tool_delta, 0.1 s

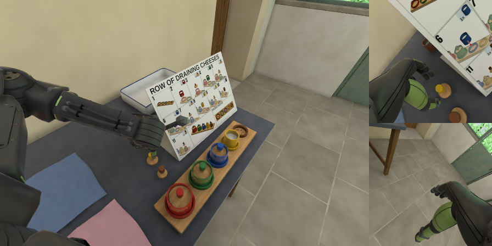R 582 385 -128, 0 100 0, 31 0 95, 96, tips 15 -12 123, 21 106 124, 4 106 125, -13 107 122, -28 104 102. L -126 495 365, 0 100 0, 53 0 -85, 50, tips 15 -14 124, 23 -79 126, 6 -79 125, -9 -40 66, -21 -39 60. Base. Head 18 45. Camera 575, 0 71 71, 100 0 0

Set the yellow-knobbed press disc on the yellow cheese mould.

R500500500500500500500 L501500514500500500499t500500500i500500500m500500501r500500500l500500500 B500500500 E500500
